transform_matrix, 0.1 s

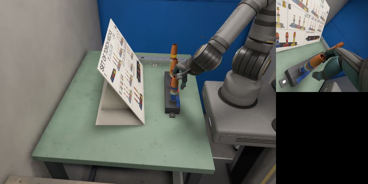R 298 8 133, 3 -9 -100, 34 -94 9, 40, tips 13 13 104, 20 66 105, 5 66 105. Base. Camera 399 670 627, 7 -76 -64, -100 -9 0
matrix: 0.939 0.343 0.028 0.298 0.344 -0.935 -0.085 0.008 -0.003 0.090 -0.996 0.133; gripper: 0.040; thumb: 0.013 0.013 0.104; index: 0.020 0.066 0.105; middle: 0.005 0.066 0.105
base: 0.000 0.000 0.000

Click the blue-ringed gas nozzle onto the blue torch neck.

matrix: 0.939 0.343 0.028 0.298 0.344 -0.935 -0.085 0.008 -0.003 0.089 -0.996 0.139; middle: 0.006 0.066 0.105
